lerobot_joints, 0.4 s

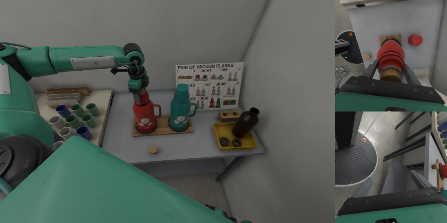R joints -33 8 -11 123 -133 81 -153, 218 -59 -6, -5 73 -68, 32 65 69, 110. L joints 91 69 -97 114 -93 84 149, 506 376 257, 0 0 -100, 97 25 0, 73. Torso joints 728. Base. Head 27 50. Camera 121 37 735, 57 29 -77, 45 -89 0
{"right_j1.pos": -33.4, "right_j2.pos": 7.8, "right_j3.pos": -11.3, "right_j4.pos": 122.5, "right_j5.pos": -132.6, "right_j6.pos": 81.4, "right_j7.pos": -153.2, "right_grip.pos": 100, "left_j1.pos": 90.6, "left_j2.pos": 69.5, "left_j3.pos": -97.3, "left_j4.pos": 114.0, "left_j5.pos": -92.7, "left_j6.pos": 84.1, "left_j7.pos": 149.3, "left_grip.pos": 67, "t1.pos": 728.3, "forward.pos": 0.0, "left.pos": 0.0, "turn_left.pos": 0.0, "pan.pos": 26.9, "tilt.pos": 50.0}

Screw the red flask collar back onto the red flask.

{"right_j1.pos": -33.4, "right_j2.pos": 7.8, "right_j3.pos": -11.3, "right_j4.pos": 122.5, "right_j5.pos": -132.6, "right_j6.pos": 81.4, "right_j7.pos": -153.2, "right_grip.pos": 100, "left_j1.pos": 89.5, "left_j2.pos": 69.3, "left_j3.pos": -97.6, "left_j4.pos": 113.7, "left_j5.pos": -93.6, "left_j6.pos": 83.0, "left_j7.pos": 149.3, "left_grip.pos": 58, "t1.pos": 728.4, "forward.pos": 0.0, "left.pos": 0.0, "turn_left.pos": 0.0, "pan.pos": 26.9, "tilt.pos": 50.0}
